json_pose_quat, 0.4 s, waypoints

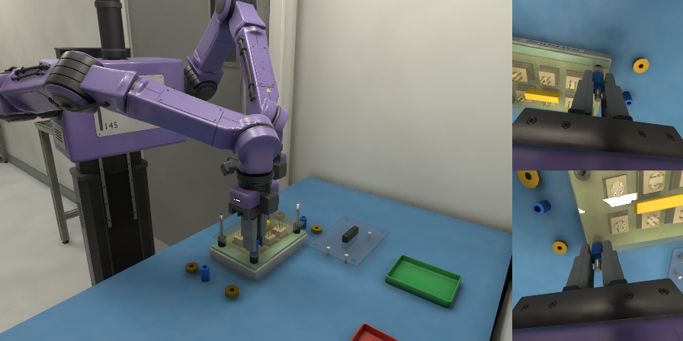R 593 33 80, 0 0 -100, -15 99 0, 17. L 479 172 79, 0 0 -100, -16 99 0, 17. Base. Camera 1050 -369 457, -70 62 -35, 66 75 1
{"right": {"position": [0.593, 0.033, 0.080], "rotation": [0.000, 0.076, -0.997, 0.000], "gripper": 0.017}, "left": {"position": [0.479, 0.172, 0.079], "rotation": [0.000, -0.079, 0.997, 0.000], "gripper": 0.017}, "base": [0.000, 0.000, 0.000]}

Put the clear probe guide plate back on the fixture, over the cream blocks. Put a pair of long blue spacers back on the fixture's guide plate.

{"right": {"rotation": [0.000, 0.077, -0.997, 0.000], "gripper": 0.033}, "left": {"position": [0.478, 0.172, 0.079], "rotation": [0.001, -0.079, 0.997, -0.001], "gripper": 0.033}}
